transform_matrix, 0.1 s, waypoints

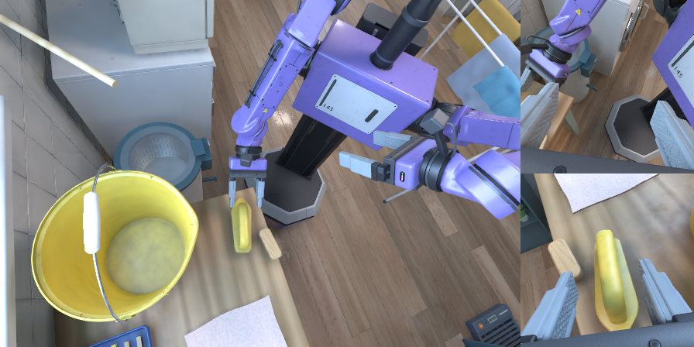R 514 -152 986, 70 38 -60, 48 -88 0, 63. L 395 11 1255, -35 -65 -67, -87 50 -3, 94. Camera 746 -136 1663, -44 -2 -90, -42 89 18
right matrix: 0.526 0.481 0.702 0.514 0.289 -0.877 0.384 -0.152 0.800 0.001 -0.600 0.986; gripper: 0.063
left matrix: -0.359 -0.867 -0.347 0.395 -0.573 0.498 -0.651 0.011 0.737 -0.035 -0.675 1.255; gripper: 0.094

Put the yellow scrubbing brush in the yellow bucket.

right matrix: 0.522 0.484 0.703 0.513 0.287 -0.875 0.390 -0.152 0.803 -0.002 -0.595 0.986
left matrix: -0.359 -0.867 -0.347 0.395 -0.573 0.498 -0.651 0.012 0.737 -0.035 -0.675 1.254
